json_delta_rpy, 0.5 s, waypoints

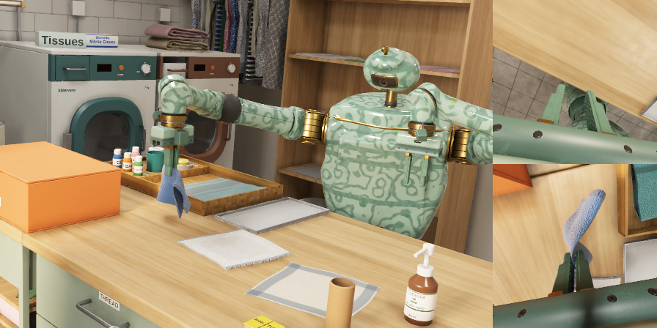R 592 -511 142, 1 0 -100, -92 40 0, 5. L 433 107 173, 1 1 -100, -19 -98 -1, 30. Base. Camera 2073 133 545, -93 -28 -22, -30 95 8

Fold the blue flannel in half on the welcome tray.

{"right": {"position": {"x": -0.1, "y": 0.0, "z": 0.0}, "grip": 0.04}, "left": {"position": {"x": -0.1, "y": 0.0, "z": 0.0}}, "base": {"forward": 0.1, "left": 0.1, "turn_left": 0.0}}
